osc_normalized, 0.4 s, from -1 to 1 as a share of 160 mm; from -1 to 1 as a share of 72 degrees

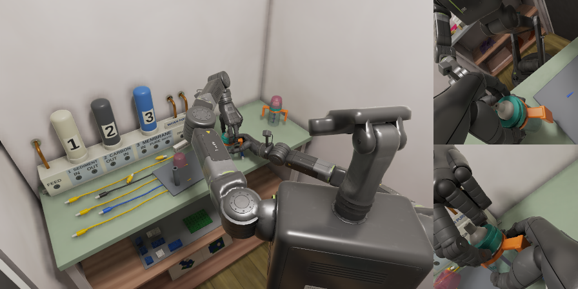R 521 330 917, -19 94 -30, 98 20 0, 51, tips 15 12 124, 21 77 125, 4 77 125, -13 76 121, -28 73 109. L 518 334 972, -3 0 -100, 78 63 -2, 55, tips 14 -12 124, 24 -81 126, 6 -81 125, -11 -43 56, -22 -42 51. Base. Camera -383 198 1703, 75 15 -65, 19 -98 -1

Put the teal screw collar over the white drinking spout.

[0.000, 0.000, 0.000, 0.000, 0.000, 0.000, 0.26, 0.000, 0.000, 0.000, 0.000, 0.000, 0.000, 0.000, 0.000, 0.000, 0.000, 0.000, 0.000, 0.000, 0.000, 0.000, 0.000, 0.000, 0.016, 0.001, 0.001, 0.278, -0.36, -0.001, 0.040, 0.001, 0.000, -0.037, 0.001, 0.000, -0.027, 0.001, -0.002, 0.009, 0.025, 0.004, 0.012, 0.019, 0.000, 0.000, 0.000]
